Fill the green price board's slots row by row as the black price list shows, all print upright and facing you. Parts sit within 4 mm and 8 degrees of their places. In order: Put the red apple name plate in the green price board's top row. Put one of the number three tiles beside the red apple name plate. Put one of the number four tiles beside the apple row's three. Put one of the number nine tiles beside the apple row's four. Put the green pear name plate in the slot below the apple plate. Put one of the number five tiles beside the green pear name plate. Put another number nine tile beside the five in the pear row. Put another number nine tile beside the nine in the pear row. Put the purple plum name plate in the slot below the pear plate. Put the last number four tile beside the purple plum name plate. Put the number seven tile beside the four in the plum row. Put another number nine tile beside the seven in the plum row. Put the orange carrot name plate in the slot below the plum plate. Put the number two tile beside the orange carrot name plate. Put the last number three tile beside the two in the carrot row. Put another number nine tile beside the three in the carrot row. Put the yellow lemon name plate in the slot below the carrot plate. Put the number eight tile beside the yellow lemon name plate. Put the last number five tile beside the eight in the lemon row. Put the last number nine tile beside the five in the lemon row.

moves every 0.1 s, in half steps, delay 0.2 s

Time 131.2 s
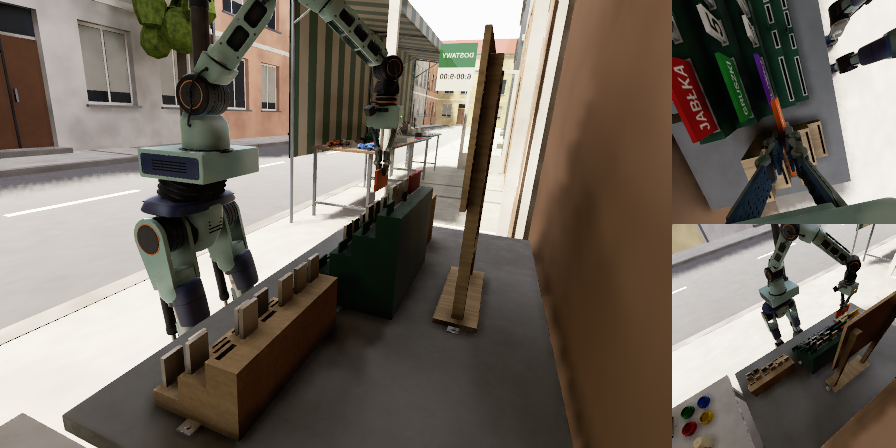C516 R535540532503600500408502540006e464423508

R452576446
R462568456
R471556469
R483544481
R492530492
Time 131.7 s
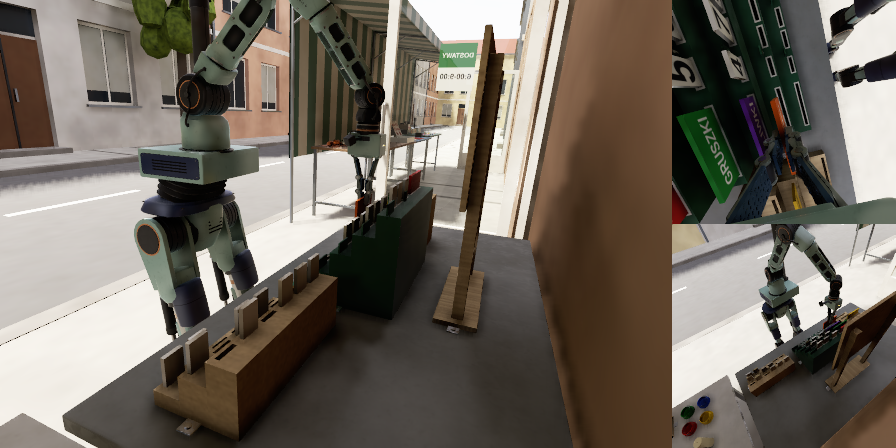C516 R522561516501600500409501541006e464425501

R496520496
R498510500
hold
R500500500
hold
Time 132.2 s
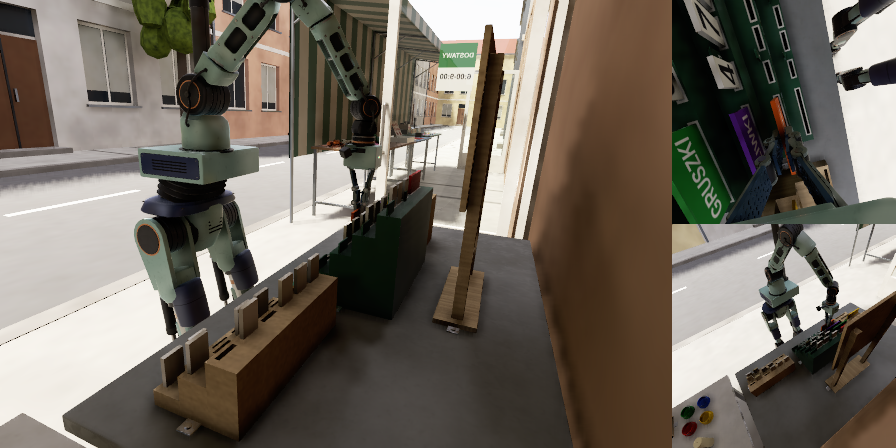C516 R520566515501600500409501541006e466427500

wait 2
R500508500500498500500
R498516498500496498500
R498522498
R498522500
R502520500
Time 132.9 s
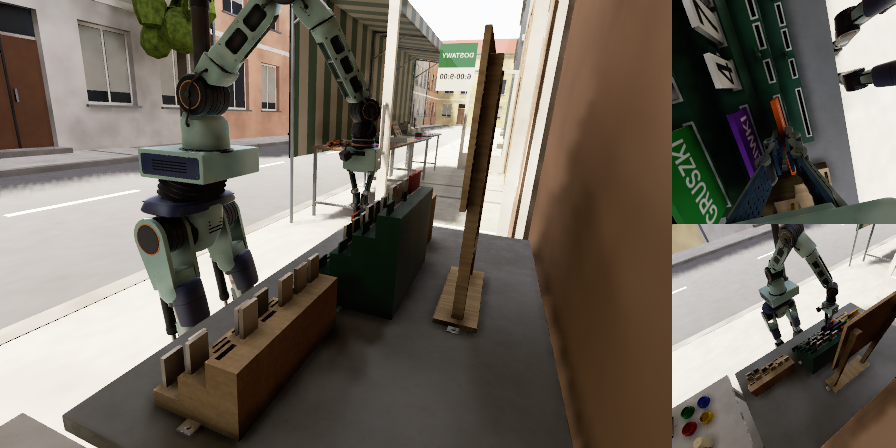C516 R520568515502600500408502539006e467428500

R502518500
R500514500
R500510500
R500506500
hold
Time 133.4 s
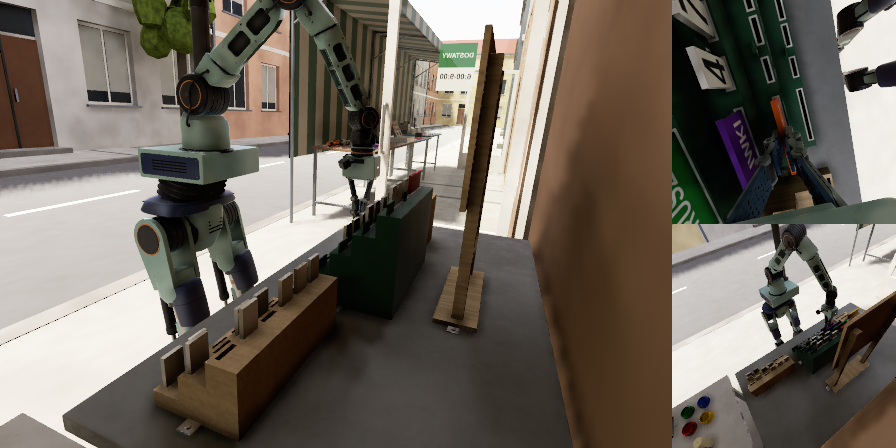C516 R520573515502600500408502539006e470431500

hold
R500500500500500500518
hold
hold
hold
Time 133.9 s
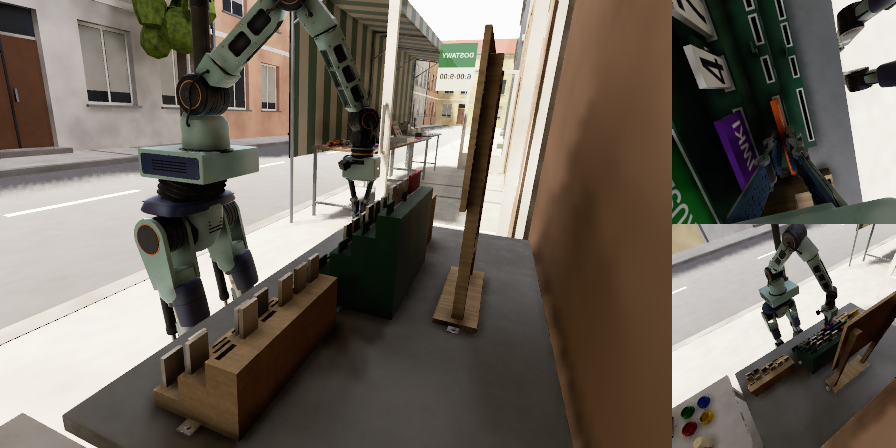C516 R520574515502600499408502539018e471431501

hold
hold
R500490500
R500468500
R496442490
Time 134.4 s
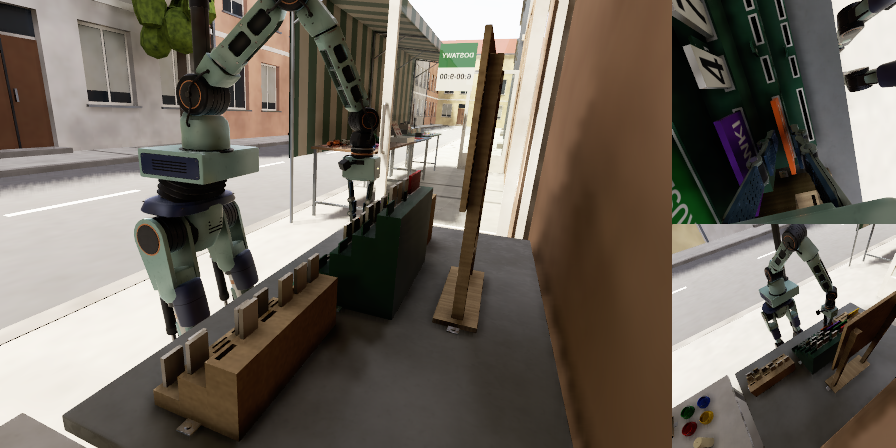C516 R520573515502600499408502539024e471431501

R491418474
R484416451
R477428429
R470448411
R468466401
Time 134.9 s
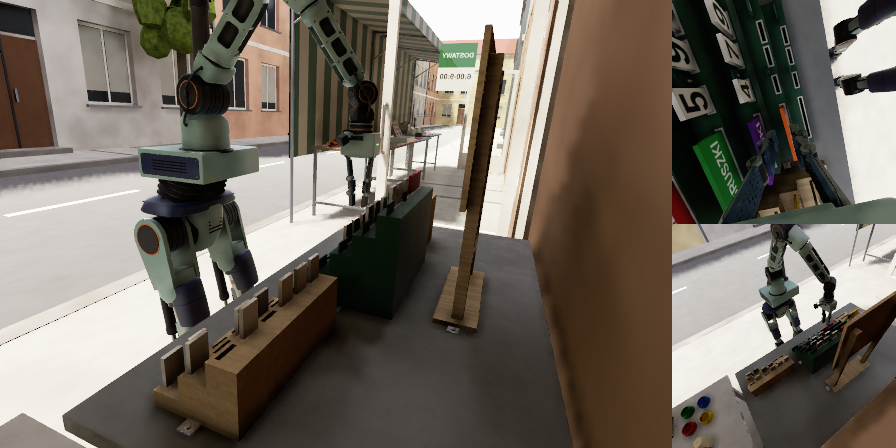C516 R518555507503600499408503539024e459422498

R466482395
R466494393
R466500393
R464502392
R464502392
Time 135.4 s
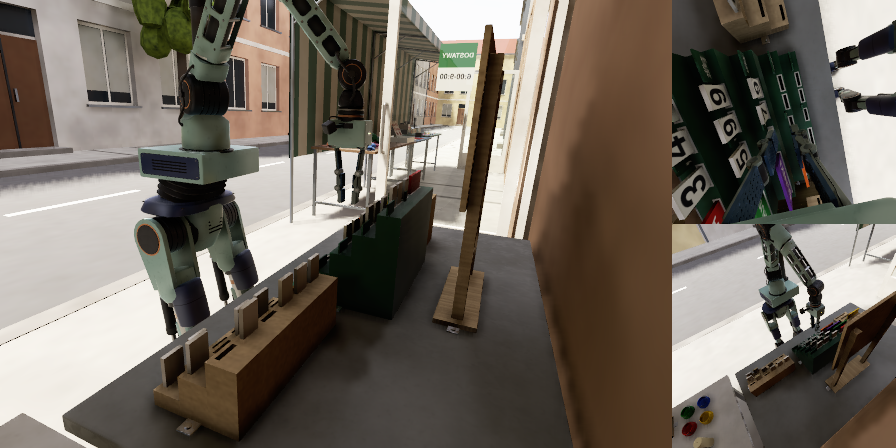C516 R509549479502600500408502539024e445417489

R464500390500502502500
R464502392
R464506394
R466508393
R466510393
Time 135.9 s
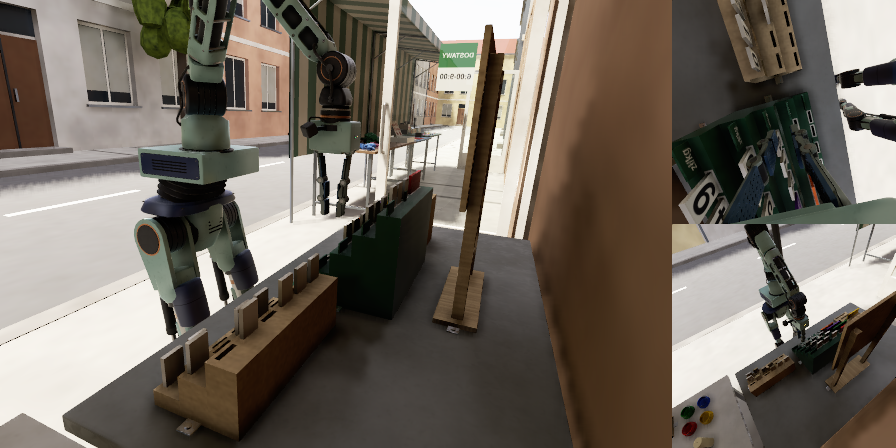C516 R499549450501600500408501540024e438420477

R466512395e476532451
R464512392
R464512392
R466512393
R466518397
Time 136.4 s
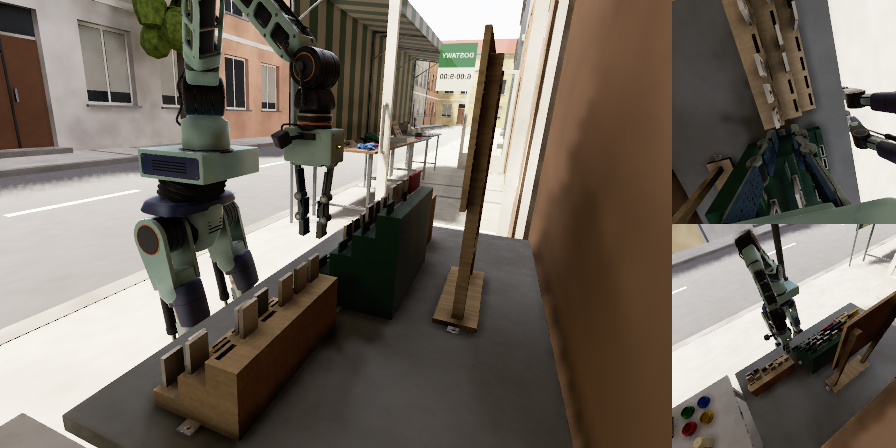C516 R490552420501600500408501540024e432429463

R470526405
R475536423
R486548453
R493548478
R500536492
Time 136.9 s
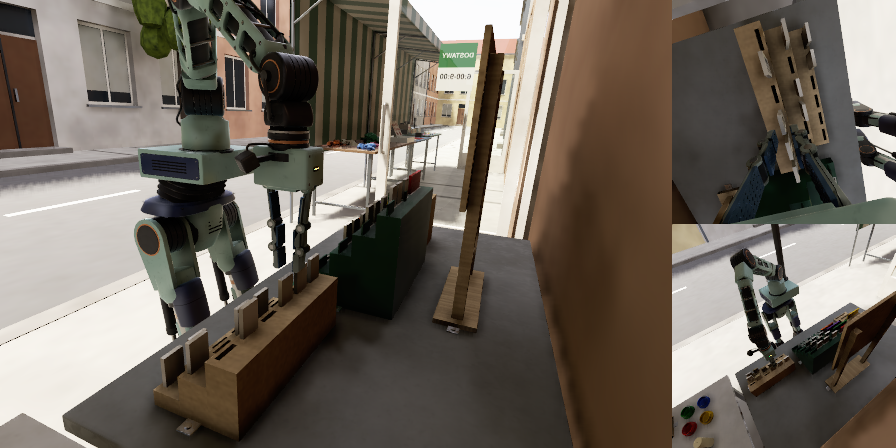C516 R482561395501600500408501540024e430445449

R502520500
R500506502498500500500
hold
R500500500
hold
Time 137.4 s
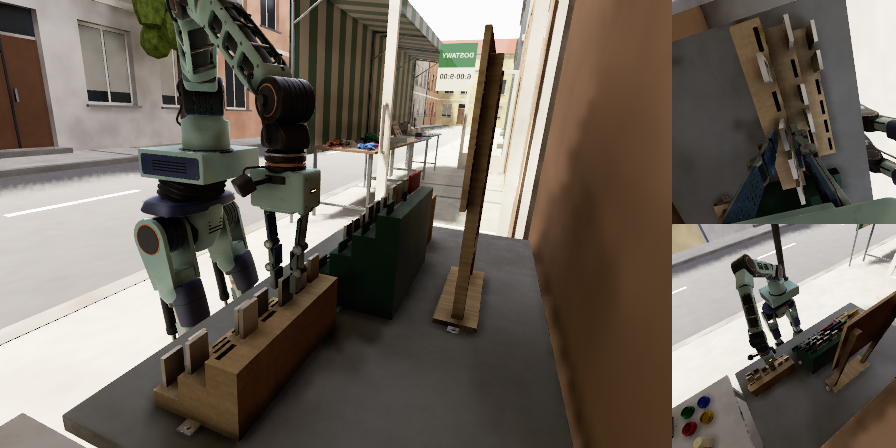C516 R481566394501600499408501540024e430447448

hold
hold
R500500500500500500476
hold
hold
hold
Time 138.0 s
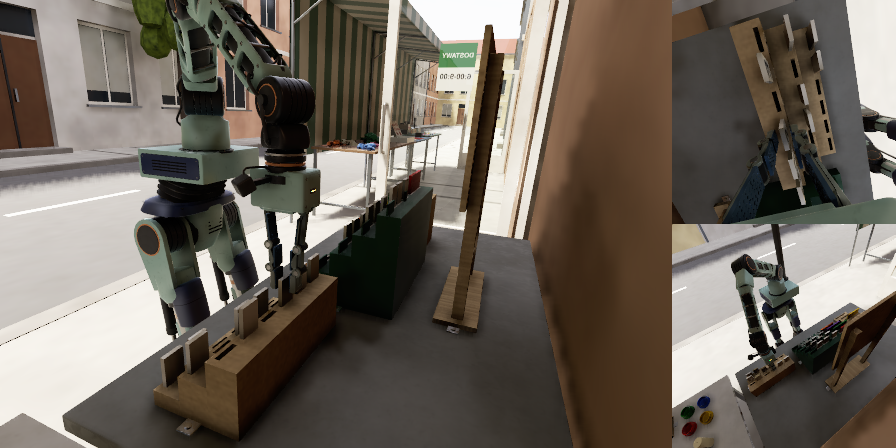C516 R482566394501600499408501540016e430447448

hold
hold
R500488500
R500468500
R500440500
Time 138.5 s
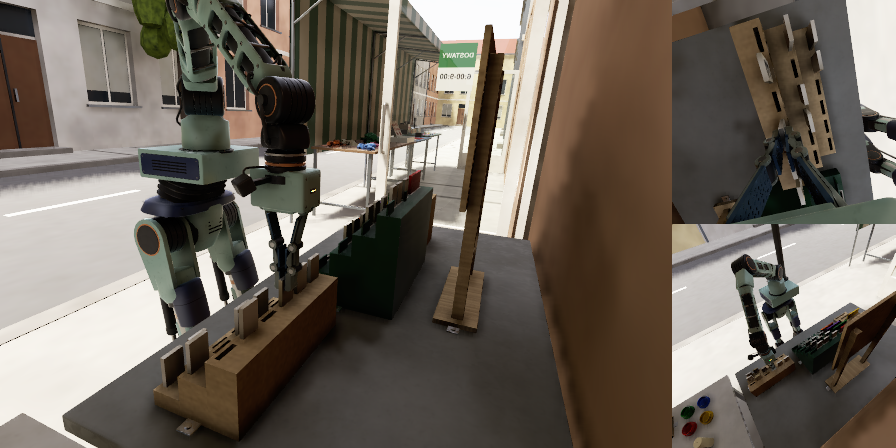C516 R482566394501600499408501540006e430447448

R502416502
R505412516
R512434543
R521458569
R528476593
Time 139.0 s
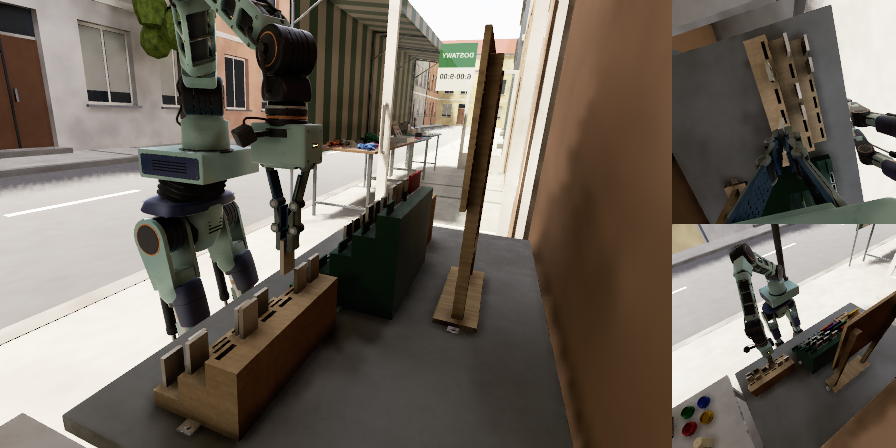C516 R482548396501600499408502540006e428438453

R532490605
R532498607
R532502607
R532506607
R532510609
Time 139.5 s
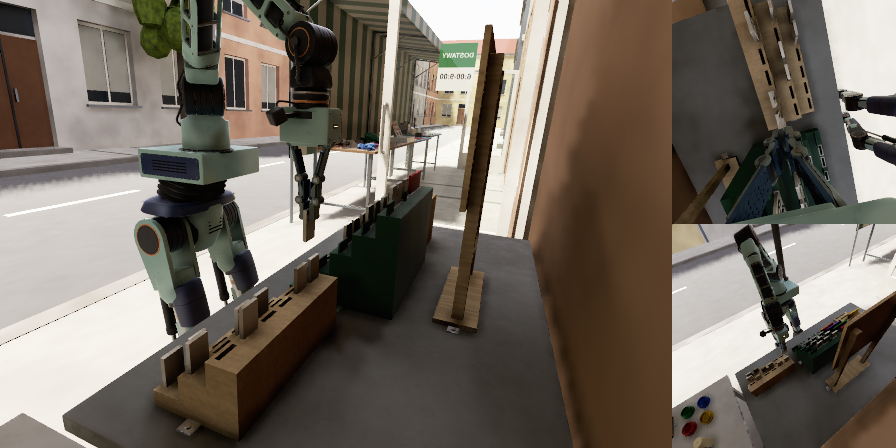C516 R490543423501600498408502540006e430425466

R532516605
R532520605
R532520605e523492525
R532522605
R530526603
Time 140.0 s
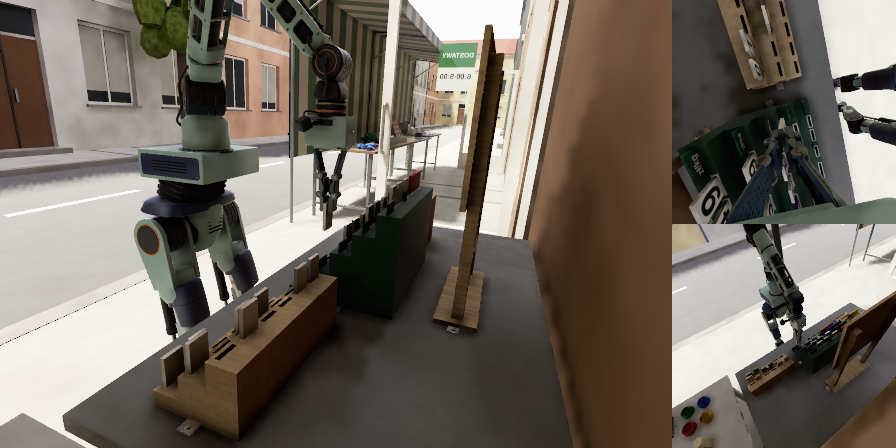C516 R499547452501600499408502540006e436419478

R530530603
R530536603
R526538587
R521542567
R514540547
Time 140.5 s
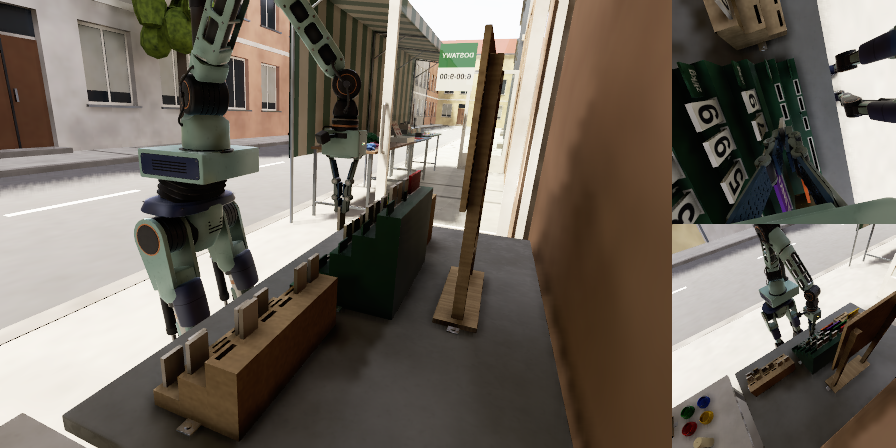C516 R507556483501600499408501540006e449420487

R507536524
R504528510
R500518502
R500508500
hold
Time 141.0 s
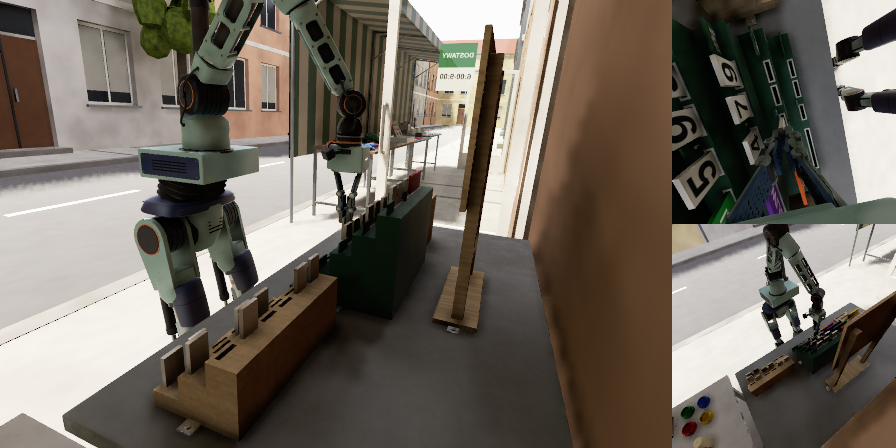C516 R509565490501600500408501540006e456424488

hold
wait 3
R502508500
R502516500502502502500
R502522502
R500524500
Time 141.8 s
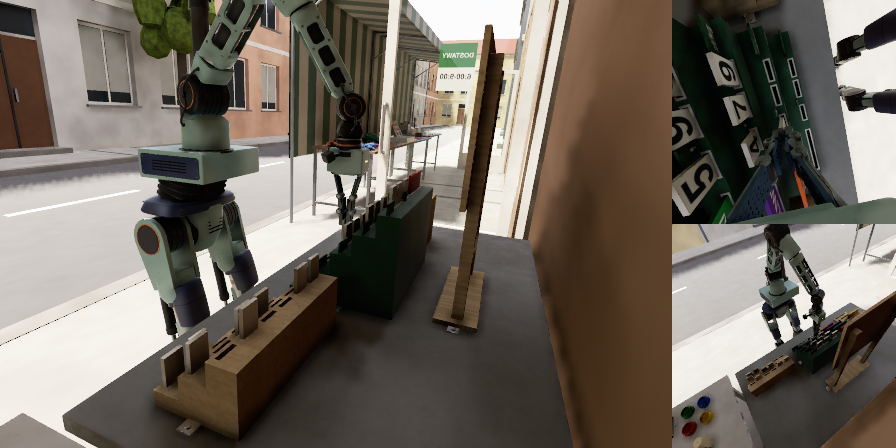C516 R510566490501600500408501540006e457425488

R500522500
R500520500
R502516500
R500512500
hold
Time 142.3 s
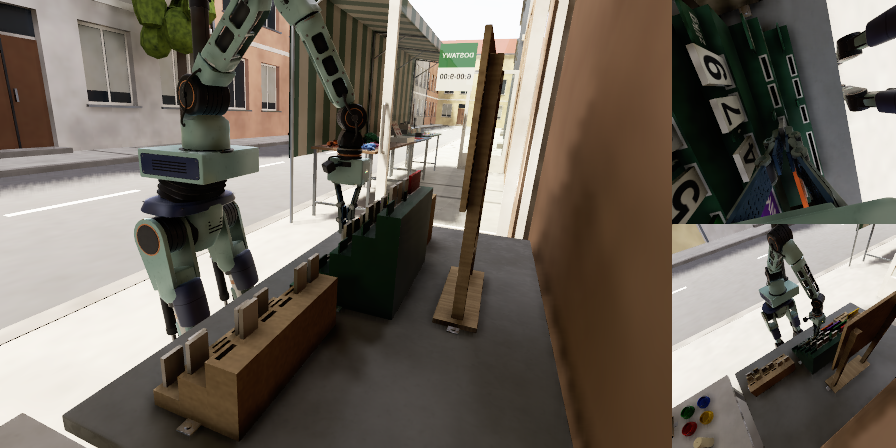C516 R510573490500600500409500541006e461429486

hold
R500506500500500500518
hold
hold
hold
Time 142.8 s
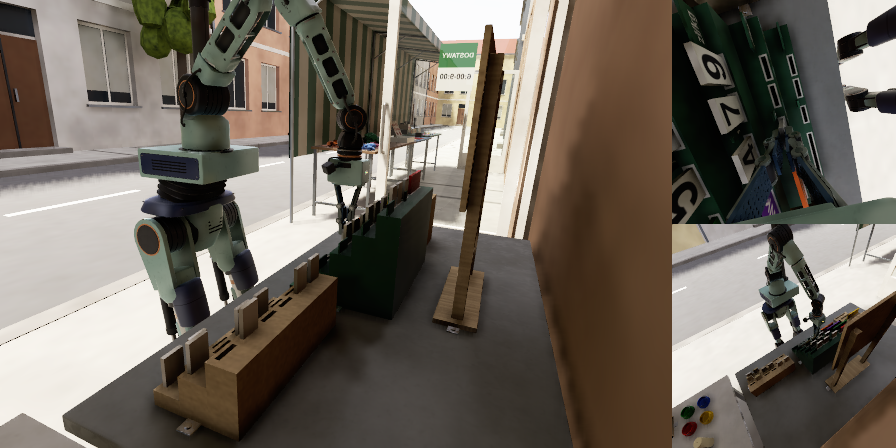C516 R510573490500600500409500541009e461429486

hold
hold
R500488500
R500468500
R496444490
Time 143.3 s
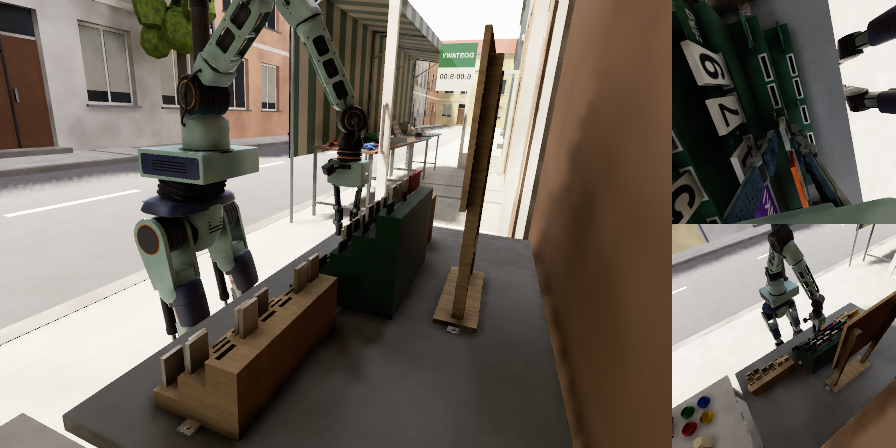C516 R510572490500600500409500541024e461429486

R493420476
R484414453
R477424431
R472446413
R468470401
